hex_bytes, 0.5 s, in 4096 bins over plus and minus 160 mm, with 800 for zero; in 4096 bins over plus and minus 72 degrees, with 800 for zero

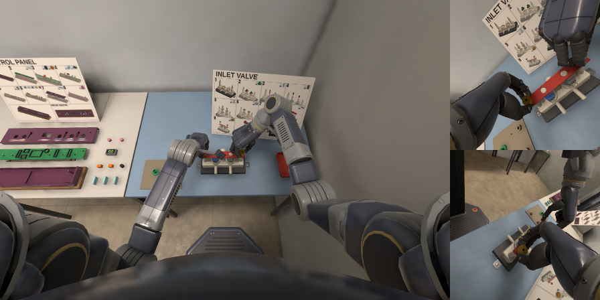R 69 687 357, 0 100 0, -93 0 -37, 15, tips 16 31 124, 25 61 125, 6 61 125, -10 42 56, -22 42 51. L -87 687 354, 1 100 -1, -13 -1 -99, 15, tips 14 -31 124, 25 -61 126, 5 -61 125, -10 -42 57, -22 -42 51. Base. Head 0 62. Camera 818, 0 88 47, 100 0 0

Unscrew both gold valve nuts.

7FB8018008027F2255FF57F17FC8028008008008008008008068147EB8008008007F77F87FE80980C259FF080E7FB7FF8008008008008008007F57EC7EF800800800800800800800800
